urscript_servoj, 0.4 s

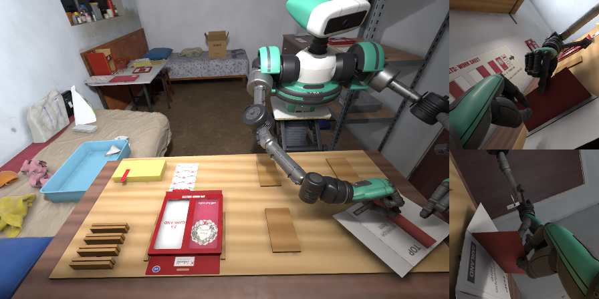R joints 79 13 -58 41 139 -62 -119, 684 50 83, 39 70 -60, -35 71 61, 0, tips 15 39 123, 17 51 125, 6 45 62, -10 43 56, -22 42 51. L joints 75 39 -57 65 131 -47 -71, 694 117 89, 29 -56 -78, -36 69 -63, 0, tips 15 -38 125, 16 -56 126, 6 -44 74, -10 -40 66, -22 -39 60. Torso joints 174. Base. Camera 1013 -352 542, -79 -5 -60, -3 100 -5
servoj([1.3834, 0.2246, -1.0038, 0.7201, 2.4177, -1.0887, -2.0771]) # right
rq_move(255) # right
set_thumb([0.015, 0.039, 0.123]) # right
set_index([0.017, 0.051, 0.125]) # right
set_middle([0.006, 0.045, 0.062]) # right
set_ring([-0.010, 0.043, 0.056]) # right
set_little([-0.022, 0.042, 0.051]) # right
servoj([1.3106, 0.6797, -0.9978, 1.1312, 2.2919, -0.8154, -1.2326]) # left
rq_move(255) # left
set_thumb([0.015, -0.038, 0.125]) # left
set_index([0.016, -0.056, 0.126]) # left
set_middle([0.006, -0.044, 0.074]) # left
set_ring([-0.010, -0.040, 0.066]) # left
set_little([-0.022, -0.039, 0.060]) # left
set_torso([0.174])
set_base([0.000, 0.000, 0.0000])

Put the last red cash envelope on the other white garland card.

servoj([1.4014, 0.2257, -1.0115, 0.7093, 2.3981, -1.0969, -2.0728]) # right
rq_move(254) # right
set_thumb([0.015, 0.035, 0.124]) # right
set_index([0.016, 0.055, 0.125]) # right
set_ring([-0.010, 0.042, 0.056]) # right
set_little([-0.022, 0.041, 0.051]) # right
servoj([1.3125, 0.6780, -0.9980, 1.1281, 2.2916, -0.8172, -1.2313]) # left
rq_move(254) # left
set_thumb([0.015, -0.038, 0.124]) # left
set_little([-0.021, -0.039, 0.059]) # left
set_base([0.000, 0.000, 0.0002])
